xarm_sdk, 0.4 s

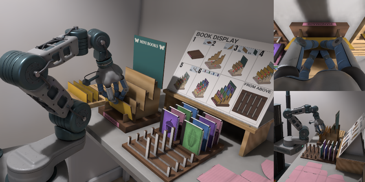R 411 102 108, 36 5 -93, 55 79 25, 13, tips 0 -17 157, 16 0 156, 0 16 157, -16 0 157. Base. Camera 2 -690 492, 50 79 -36, 86 -51 8
arm.set_servo_cartesian([410.9, 102.2, 107.6, 164.7, 14.9, 141.1])
arm.set_gripper_position(71)
arm.move_thumb(0.0, -16.6, 156.5)
arm.move_index(16.5, 0.0, 156.4)
arm.move_middle(0.0, 15.9, 156.5)
arm.move_ring(-15.9, 0.0, 156.7)
base.move(0.0, 0.0, 0.0)

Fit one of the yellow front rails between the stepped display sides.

arm.set_servo_cartesian([408.0, 102.2, 113.5, 158.5, 19.8, 139.3])
arm.set_gripper_position(156)
arm.move_thumb(0.0, -22.6, 157.5)
arm.move_index(22.2, 0.0, 157.4)
arm.move_middle(0.0, 25.6, 157.3)
arm.move_ring(-25.9, 0.0, 157.4)
